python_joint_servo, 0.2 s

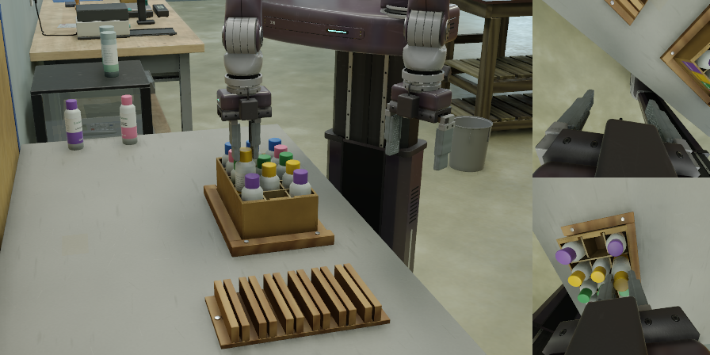R joints -33 37 43 81 1 19 -21, 378 19 165, -1 0 -100, 80 -60 -1, 26. L joints 33 17 53 111 -16 -1 -26, 264 320 196, 1 0 -100, -15 -99 0, 94. Torso joints 942. Base. Camera 1350 852 625, -72 -58 -37, -63 78 0
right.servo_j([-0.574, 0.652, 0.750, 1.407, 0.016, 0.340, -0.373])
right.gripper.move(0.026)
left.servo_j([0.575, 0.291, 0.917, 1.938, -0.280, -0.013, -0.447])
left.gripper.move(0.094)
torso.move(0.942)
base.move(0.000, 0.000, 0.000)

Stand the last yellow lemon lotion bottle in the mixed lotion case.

right.servo_j([-0.575, 0.723, 0.761, 1.364, 0.018, 0.298, -0.375])
right.gripper.move(0.016)
left.servo_j([0.575, 0.291, 0.918, 1.938, -0.280, -0.013, -0.447])
